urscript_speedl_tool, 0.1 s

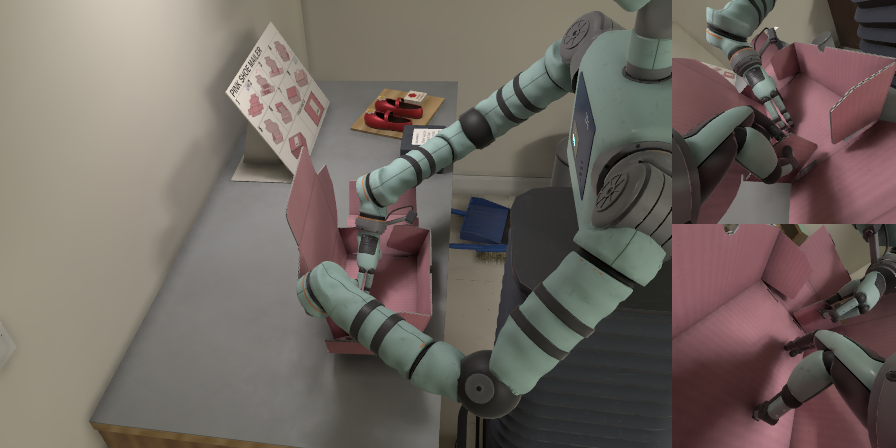R -12 925 894, -11 99 1, -26 -2 -97, 81, tips 13 -8 102, 18 89 104, 3 90 105. L -37 877 768, 11 99 -1, -8 0 -100, 0, tips 15 -31 90, 16 -43 92, 5 -39 51. Base. Camera 937, -5 64 76, 100 8 0

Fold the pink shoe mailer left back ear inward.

speedl(in_tool([0.000, 0.000, 0.000, 0.00, 0.00, 0.00]), a=5) # right
rq_move(33) # right
set_thumb([0.000, 0.000, 0.000]) # right
set_index([0.000, 0.000, 0.000]) # right
set_middle([0.000, 0.000, 0.000]) # right
speedl(in_tool([0.023, -0.004, 0.046, 0.00, 0.05, 0.00]), a=5) # left
rq_move(253) # left
set_thumb([0.000, 0.000, 0.000]) # left
set_index([0.000, 0.000, 0.000]) # left
set_middle([0.000, 0.000, 0.000]) # left
set_base([0.000, 0.000, 0.00])
